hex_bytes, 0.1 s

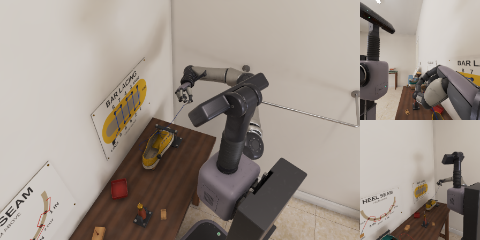R 36 758 812, 27 43 -86, -74 -48 -47, 0, tips 14 33 91, 16 42 91, 5 38 53, -9 36 47. Base. Camera 1098, 0 73 69, 100 0 0

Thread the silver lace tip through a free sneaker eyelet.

73E77E884824737811FFF8007E681A7F981381A800800800800800800800800800
